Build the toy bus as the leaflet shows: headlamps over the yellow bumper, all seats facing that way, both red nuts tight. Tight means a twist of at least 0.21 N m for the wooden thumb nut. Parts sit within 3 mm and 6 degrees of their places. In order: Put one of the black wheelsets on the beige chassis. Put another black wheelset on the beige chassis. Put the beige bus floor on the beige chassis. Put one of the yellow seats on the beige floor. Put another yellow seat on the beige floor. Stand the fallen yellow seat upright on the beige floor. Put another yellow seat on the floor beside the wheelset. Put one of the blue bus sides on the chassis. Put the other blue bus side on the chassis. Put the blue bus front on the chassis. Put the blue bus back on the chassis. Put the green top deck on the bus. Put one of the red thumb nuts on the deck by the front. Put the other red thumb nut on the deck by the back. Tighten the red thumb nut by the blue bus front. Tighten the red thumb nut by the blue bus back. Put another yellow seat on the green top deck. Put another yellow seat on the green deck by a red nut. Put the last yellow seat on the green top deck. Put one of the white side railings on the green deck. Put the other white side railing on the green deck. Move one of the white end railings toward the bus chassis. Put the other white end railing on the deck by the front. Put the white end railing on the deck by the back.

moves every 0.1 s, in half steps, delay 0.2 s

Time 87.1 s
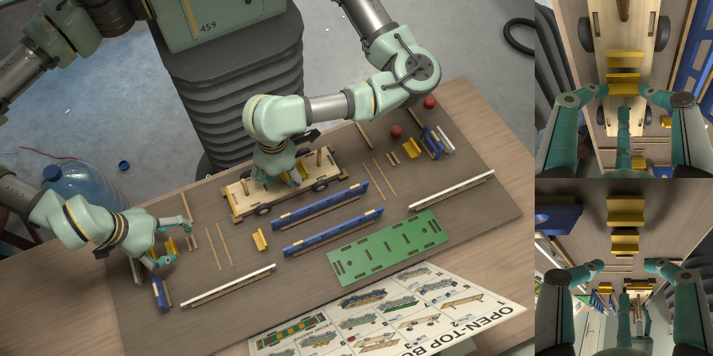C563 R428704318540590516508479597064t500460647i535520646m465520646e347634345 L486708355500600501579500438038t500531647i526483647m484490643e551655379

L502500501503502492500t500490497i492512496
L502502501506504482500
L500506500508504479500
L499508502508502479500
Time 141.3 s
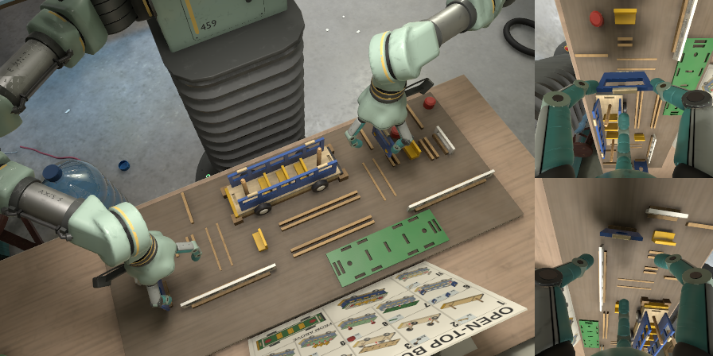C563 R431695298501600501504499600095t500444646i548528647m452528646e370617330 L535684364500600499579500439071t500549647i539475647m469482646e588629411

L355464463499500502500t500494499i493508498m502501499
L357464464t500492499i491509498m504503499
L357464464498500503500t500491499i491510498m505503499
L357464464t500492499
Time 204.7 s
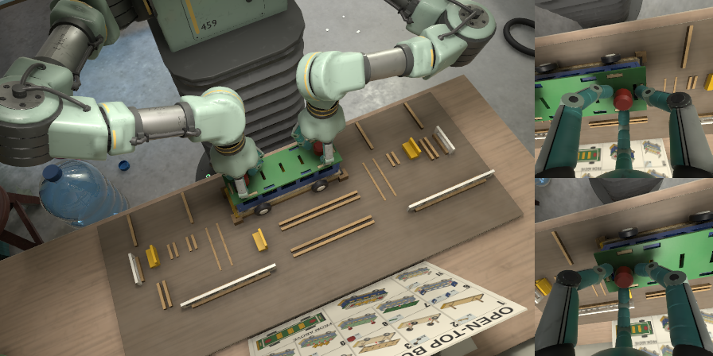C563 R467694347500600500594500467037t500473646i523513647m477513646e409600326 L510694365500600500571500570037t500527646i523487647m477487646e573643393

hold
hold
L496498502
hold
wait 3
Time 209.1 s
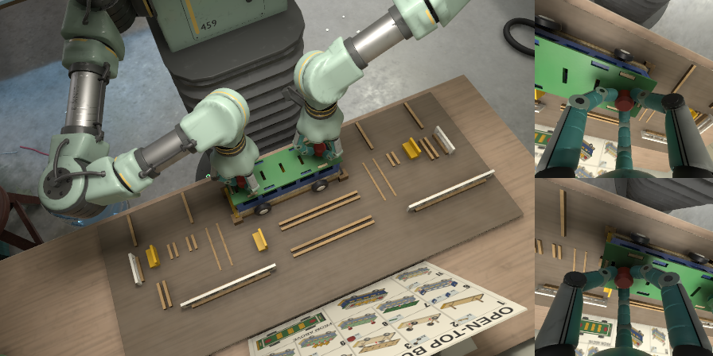C563 R467694347500600500599500515022t500481645i516509646m484510646e402648324 L509694365500600500530500595022t500519645i515491646m483491646e564598389

L498496503
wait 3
L498496503
hold
hold
R499498502498498499500t500503499i496498498m503497498 L498496503500498500500t500497499i497502499m504502499
R499498502498492499500t500501500i499500500m501500500 L498496503500492500500t500501500i499500500m501500500
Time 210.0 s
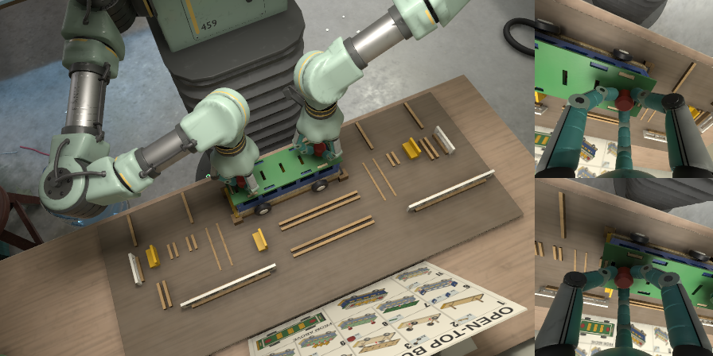C563 R467694347500600500599500514022t500481646i517509646m483510646e402648324 L509694365500600500531500595022t500520646i516492646m483491646e563598389

R499498502500472500500t500498500i501501500m499501500 L498496503500472500500t500502500i501499500m499499500
R499498502500448500500t500497500i502501500m497501500 L498496503500446500500t500503500i503499500m498499500
R500498500500414500500t500496500i503502500m496502500 L499496502500412500500t500504500i504498500m497498500
R500498500500384500500t500495500i505503500m495503500 L499498502500384500500i504498500m497498500
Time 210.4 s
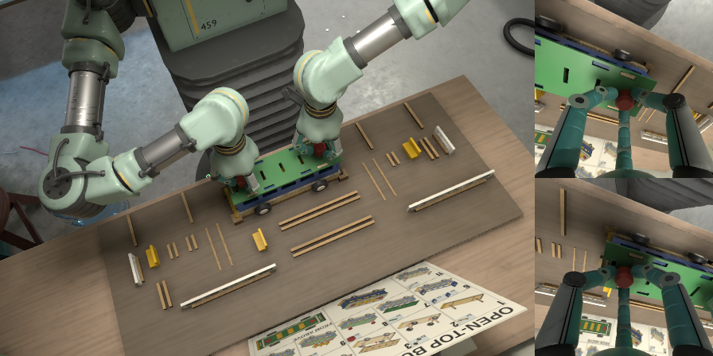C563 R467694347500600500598500521026t500479646i518511647m482510646e402648324 L509694365500600500524500597025t500522646i517491646m481490647e564598389

R500496503500364500500 L500498503500366500500i504497500
R500496503500356500500 L500498503500356500500t500502500m498499500
R499496504500354500500 L500498503500354500500i502498500m498499500
R498498503499352502500 L499498502498352499500
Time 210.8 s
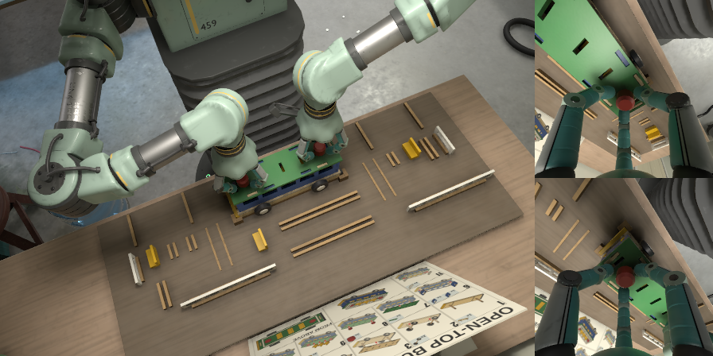C563 R467694347500600500569500572036t500474646i523513647m478513646e402642323 L509694365500600500465500594033t500525646i521489646m478488647e565601389

R498498503499352502500 L499498502498352499500t500501501m499499500
R499498502499352502500t500499501 L499498502498352499500
R500496503500352500500 L500498503499352502500i501499500
R500496503500352500500 L500498503499352502500e510532503
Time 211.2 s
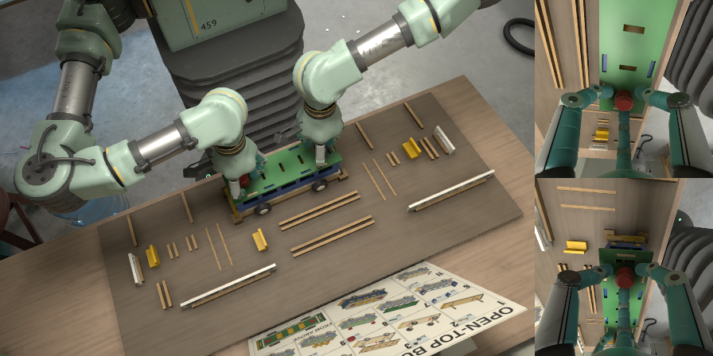C563 R467694347500600499497501600037t500474646i523514647m477513646e402634322 L509694365500600500409500541037t500527646i523487646m477487647e568606389

R500496503500352500500 L500498503500352500500
R500498503500352500500 L498498503500352500500
R499498502500352500500 L498498503500352500500
R499498502500352500500 L499498502498352499500
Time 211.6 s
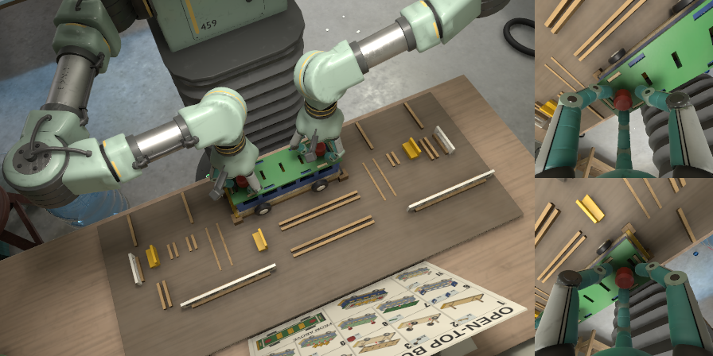C563 R467694347500600499426500567038t500473647i523514647m477513646e402627322 L509694365500600500407500464038t500527647i524486646m476487647e570611390

R499496502500352500500 L500498503500352500500
R500498503499352502500 L500498503500352500500
R500498503499352502500 L500498503500352500500
R499498502500352500500 L500498503500352500500
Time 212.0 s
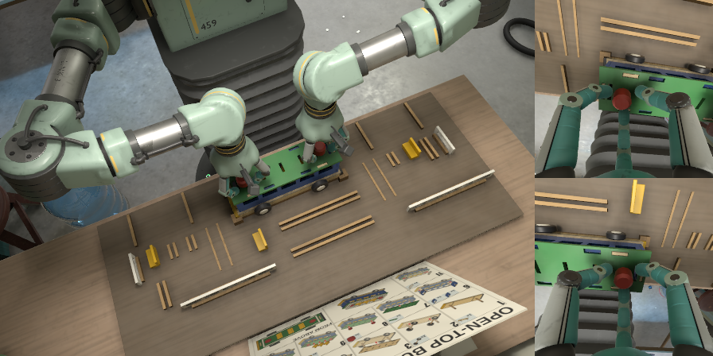C563 R467694347500600500401500484038t500473647i523514647m477513646e404619322 L509694365500600500470500405038t500527647i524486646m476487647e572619391

R499496502500352500500 L499498502500352500500
R499496502500352500500 L499498502500352500500
R499496502500352500500 L498498503500352500500
R499498502499352502500 L499498502501350498500
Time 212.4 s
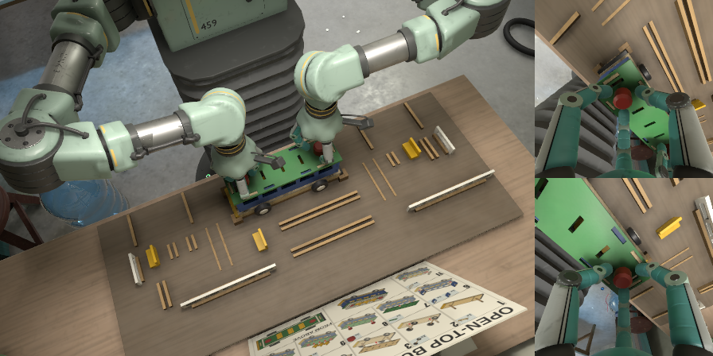C563 R467694347500600500434500425038t500473647i523514647m477513646e405614323 L509694365500600500538500408038t500527647i524486646m476487647e573624391

R498498503499352502500 L499498502500352500500
R500498503500352500500 L499498502500352500500
R499498504502352501500 L499498504500352500500
R499498502502352501500 L499498504500352500500
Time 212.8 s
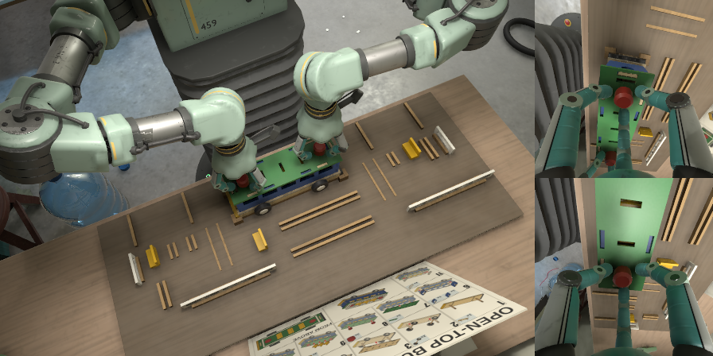C563 R467694347500600499508499400038t500473647i523514647m477513646e406608324 L509694365500600500593500463038t500527647i524486646m476487647e573631392

R499498502499352502500 L500498503500352500500
R499498502500360500500 L499498502500358500500
R499498502500396500500 L499498502500396500500
hold
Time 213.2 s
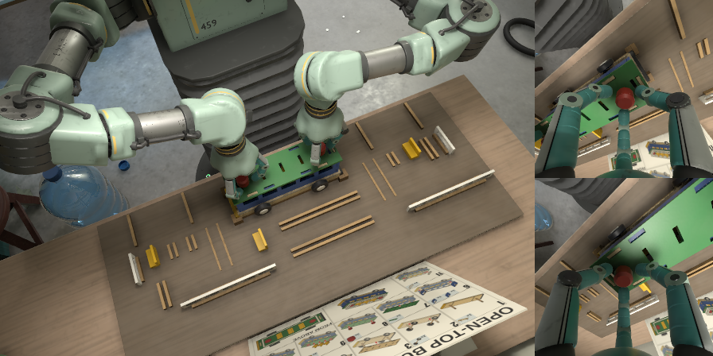C563 R467694347500600500577500436038t500473647i523514647m477513646e408604325 L509694365500600500592500540038t500527647i524486646m476487647e573639392

L499498502500476500500
hold
hold
hold
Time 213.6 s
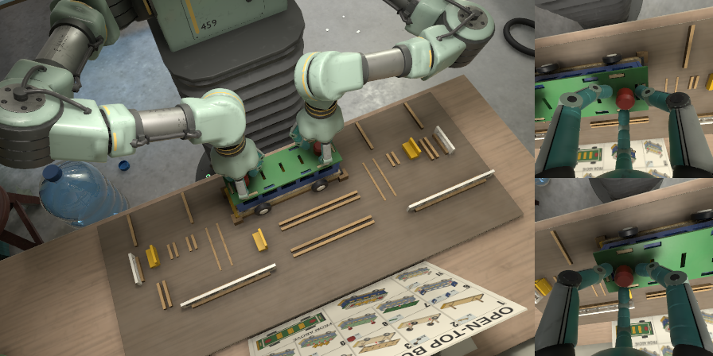C563 R467694347500600500594500466038t500473647i523514647m477513646e409601326 L509694365500600500572500570038t500527647i524486646m476487647e573643393

hold
hold
L500498503
L502500501
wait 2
L499498502
hold
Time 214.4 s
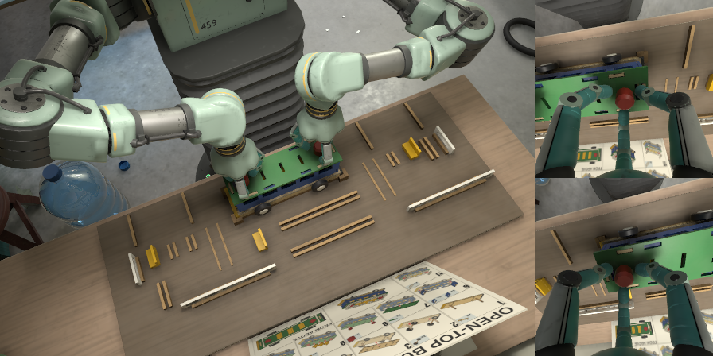C563 R467694347500600500594500467038t500473647i523514647m477513646e409601326 L509694365500600500571500570038t500527647i524486646m476487647e573644393

hold
R499496504t500510500i492495500m506496501 L500496503t500491500i493504500m508504500
R499494504t500513500i489493500m510494501 L500494503t500487500i490506500m511506500
R500498503t500509499m510494500 L500498503i490506501
R500502503500506500500t500501499i497498499m506497499 L500502503498508499500t500500499i496502500
R500504500500546500500t500506497i495497497m504498497 L499504502498546499500t500495497i497502497m504503497
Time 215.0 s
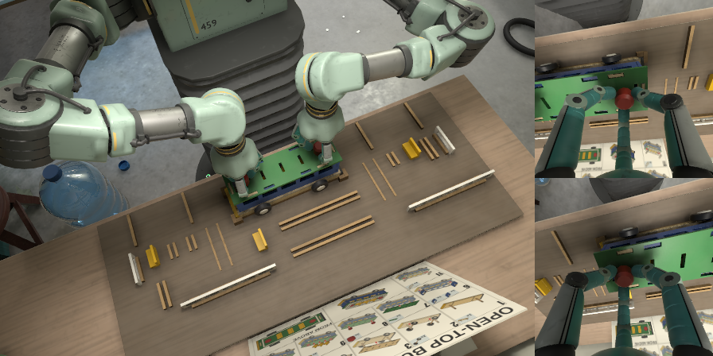C563 R467694347500600500594500466024t500481648i517510648m483510648e409601326 L509694365500600500571500570024t500520648i518490647m483490647e573643393

R499504502500590500500t500511496i490494494m509496495 L499504502501590498500t500490495i492505494m509506494
R499502502500628500500t500515494i485492492m513493493 L499502502501628498500t500485494i487508492m513508492
R500500503498646499500t500515494i484491492m513492493 L499500502500646500500i487509493m514508492
R502500501498654499500t500514494 L499498502500652500500i488509494
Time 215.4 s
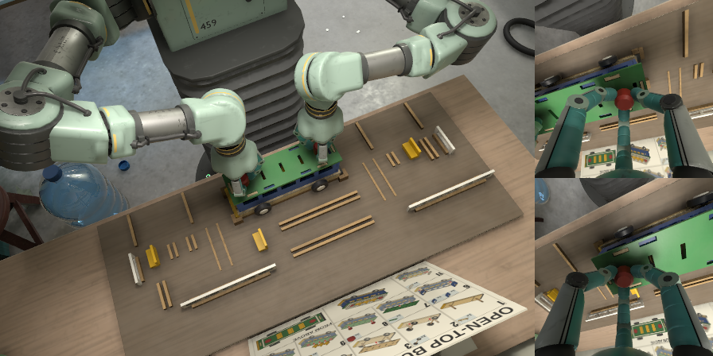C563 R467694347500600500582500443022t500481647i517509647m484509647e409602325 L509695365500600500587500549022t500519647i516490646m484491646e573642393

R502500501498656499500 L499498502500654500500m513508493
R502500501500656500500m514492493e490534493 L499498502500654500500i488510494
R502500501500656500500 L499498502500654500500e499446494
R501500498498656499500 L499498502502654501500
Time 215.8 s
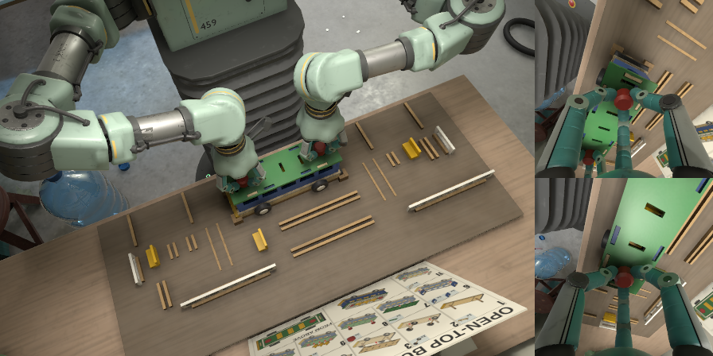C563 R467694347500600500516500401021t500482647i516510647m484509647e407607324 L509695365501600500596499470021t500518647i516490646m485491646e573634392

R501500498498656499500 L499498502500654500500
R501498498498656499500 L500498500500654500500
R500500500498656499500 L499498502500654500500
R500500500498656499500 L499498502500654500500
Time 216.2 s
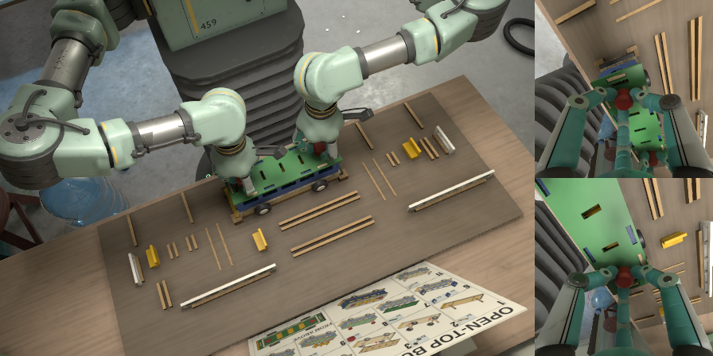C563 R467694347500600500438500421021t500482647i516510647m484509647e406612323 L509695365500600500543500410021t500518647i516490646m485490646e573626391

R500500500498656499500 L499498502500654500500
R498498499498656499500i486489492m514493493 L499498502500656500500
R498498499500656500500 L499498502500656500500i488511493m512510493
R498500499500656500500 L499498502500654500500
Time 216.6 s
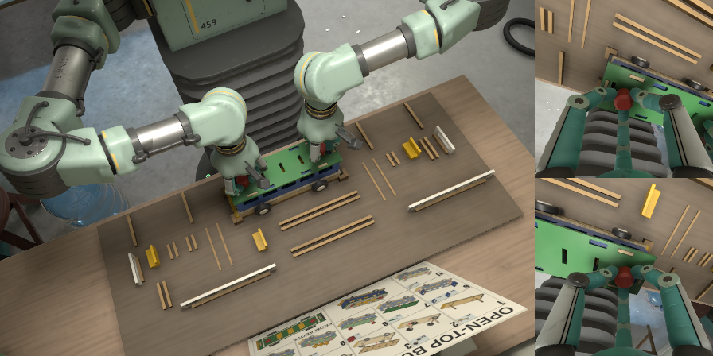C563 R467695347500600500400500503021t500482647i516510647m484509647e404621322 L509695365500600500453500412021t500518647i516490646m485490646e572617391

R498498499500656500500 L499498502500654500500
R497498500498656499500 L499498502500654500500
R497498500498656499500 L499498502500656500500
R497498500498656499500 L499498502500654500500
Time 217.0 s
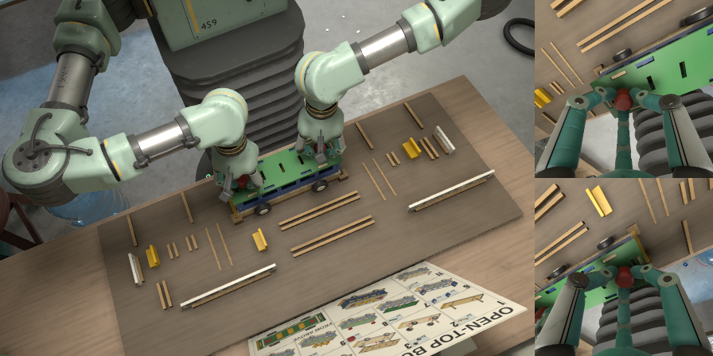C563 R467695347500600500427500569021t500482647i517510647m484509647e403626322 L509695365500600500406500465021t500518647i516490646m485490646e570613390

R497498500500656500500 L499498502500654500500
R497498500500654500500 L497498500500654500500
R497498500500654500500 L496496502501656498500e478460493
R499498502500654500500 L497496500500656500500
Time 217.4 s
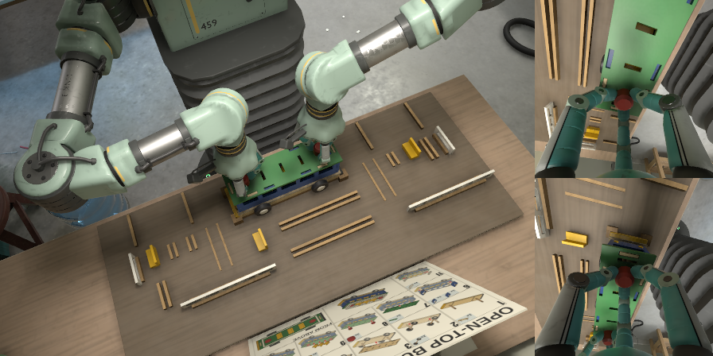C563 R467695347500600500503500600021t500482647i517510647m485510647e402634322 L510695365500600500411500546021t500518647i516490646m485491646e569607390

R499498502498656499500 L496496502500654500500
R499498502498654499500 L498496503500654500500i489512493m513509493
R498496503498648499500m512491493 L498496503500646500500
R500496503500608500500 L498496503500610500500
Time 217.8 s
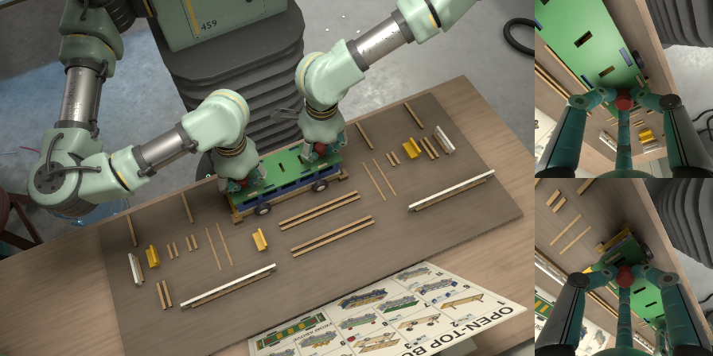C563 R467695347500600500576500565021t500482647i518510647m485510647e402642323 L509695365500600500474500597021t500519647i516490646m484491646e566602389

R500496503500564500500
hold
hold
hold
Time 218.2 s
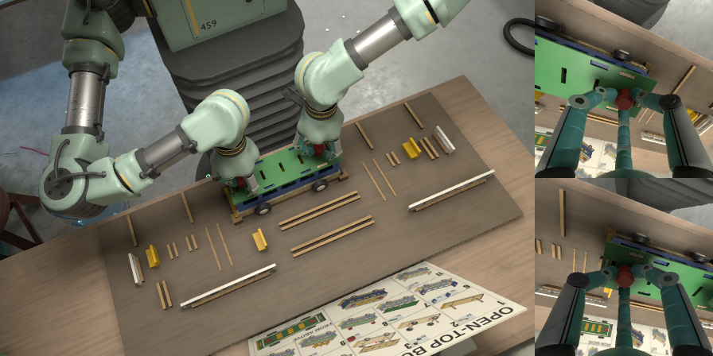C563 R467695347500600500599500515021t500482647i518509647m485509646e402648324 L509695365500600501530499595021t500519647i516490646m484491647e564598389

hold
R500496503498496499500t500510496i487493494m509493495 L499496502498498499500t500490496i492508495m510507495
R500496503498490499500t500503499i496497499m503498499 L499496502498492499500t500497499i497503499m503502499
R500496503500470500500t500499500i501500500m499500500 L499496502500472500500t500501500i501500500m499500500
R499498502500448500500t500498500i502501500m498501500 L499496502500448500500t500502500i502499500m498499500
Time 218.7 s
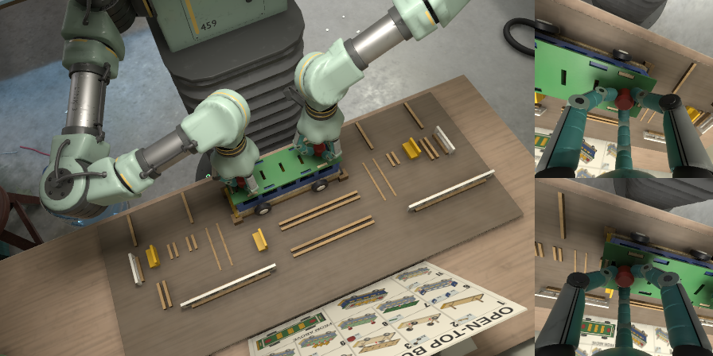C563 R467695347500600500599500514021t500482647i518509647m485509647e402648324 L509695365500600500531500595021t500519647i516490646m484491647e563598389

R499498502500414500500t500497499i503502499m498502499 L499498502500412500500t500503499i503498499m497498499
R499498502500384500500t500496499i504502499m497503499 L500498503500384500500t500503499i504497499m497498499
R498498503500364500500t500493499i506504499m494504500 L499498504500364500500t500507499i505497500m494497500
R499498502500356500500t500495500 L500498503500356500500
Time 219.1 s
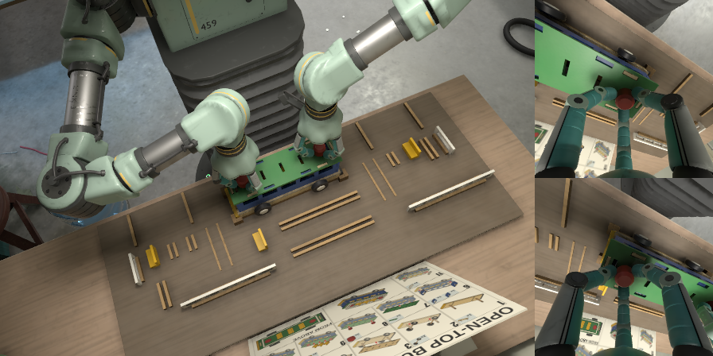C563 R467695347500600499594500535026t500479648i520511647m483510647e402646324 L509695365500600500509500600026t500522648i518490646m482489647e564599389

R499498504500354500500t500497500i502501500 L499498504498354499500t500503500i503499501m497498500
R500496503500352500500i499500500 L500498503498352499500
R500496503499352502500 L500498503498352499500t500499500e513528502
R499496502499352502500 L499498502500352500500t500499500
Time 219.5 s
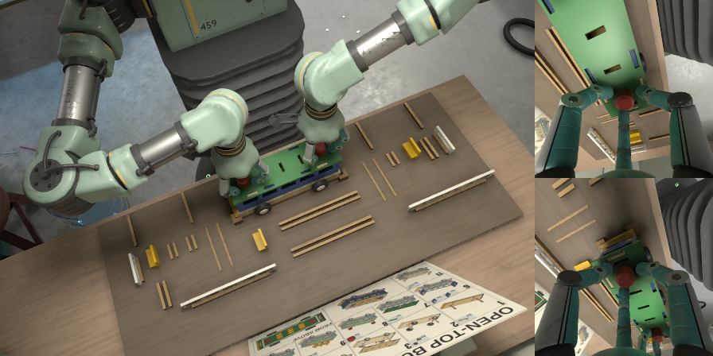C563 R467695347500600499545500589039t500473647i525514646m477513647e402639323 L509695365500600501440500580038t500528647i522487646m477487647e566604389

R499498502499352502500 L499498502500352500500
R499498502500352500500 L499498502500352500500
R499498502502352501500 L500498503498352499500
R500496503502352501500 L500498503498352499500
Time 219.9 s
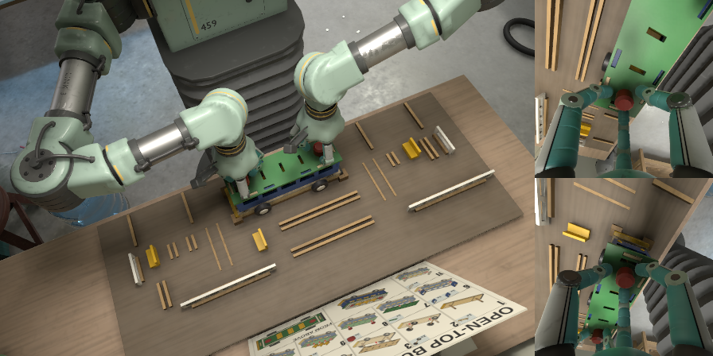C563 R467695347500600499468501595038t500473647i523514646m477514647e402631322 L509695365500600501401500513038t500527647i523487647m477486646e569608390

R500496503500352500500 L499498504498352499500
R500496503500352500500 L498498503500352500500
R499498502500352500500 L498498503500352500500
R498498503500352500500 L499498502500352500500
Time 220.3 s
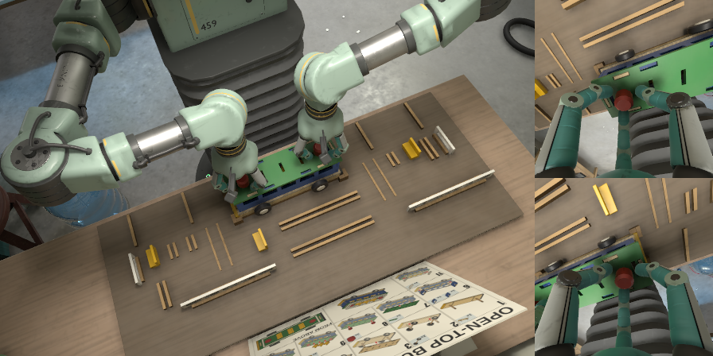C563 R467695347500600500410500543038t500473647i523514646m477514647e403624322 L509695365500600500421500438038t500527647i523487647m477486646e571614390

R498498503500352500500 L499498502498352499500
R499496502500352500500 L500498503498350499500
R500498503500352500500 L499498502498352499500
R500498503500352500500 L500498503500352500500
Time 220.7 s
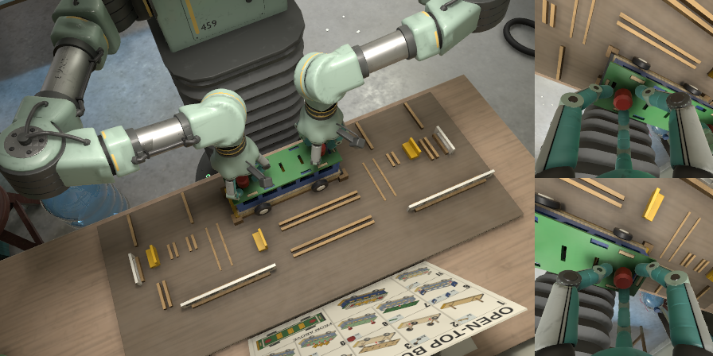C563 R467695347500600500406500465038t500473647i523514646m477514647e404618322 L509695365500600501489501401038t500527647i523487647m477486646e572620391

R500498503500352500500 L499498502500352500500
R499498502500352500500 L500498503500352500500e502542504
R499496502500352500500 L499498502500352500500
R499496502500352500500 L499498502500352500500
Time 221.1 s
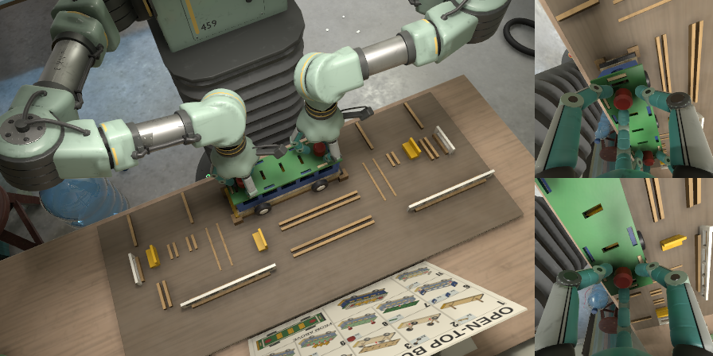C563 R467695347500600500459500409038t500473647i523514646m477514647e406612323 L509695365500600500564500423038t500527647i523487647m477486646e573628392

R499498502500352500500 L499500502500352500500
R498500503499352502500 L500500503500352500500
R499498502499352502500 L500498503498352499500
R499498502500360500500 L499498504498358499500
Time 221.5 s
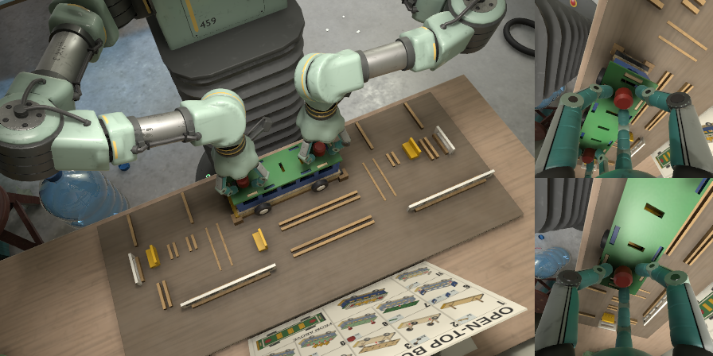C563 R467695347500600500537500407038t500473647i523514646m477514647e408606324 L509695365500600500600500492038t500527647i523487647m477486646e573634392

R500496503500396500500 L498496503500396500500
L498498503500440500500
hold
L499498502500492500500
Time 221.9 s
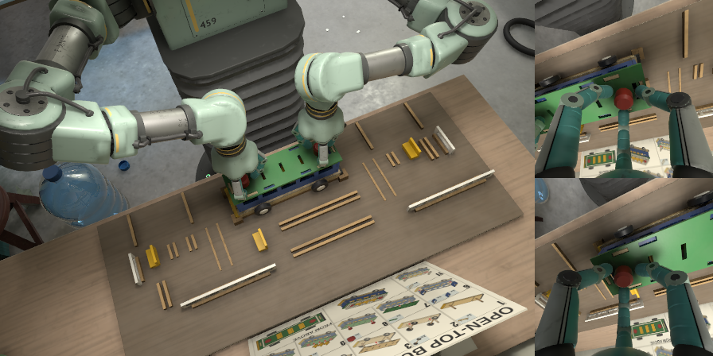C563 R467695347500600500590500457038t500473647i523514646m477514647e410601325 L509695365500600500579500562038t500527647i523487647m477486646e573642393

hold
hold
R499496502t500505500i497498500m504497500 L498496503t500495500i496502500m503502500
Rt500513500i490494500m510494500 Lt500488500i489506500m510506500
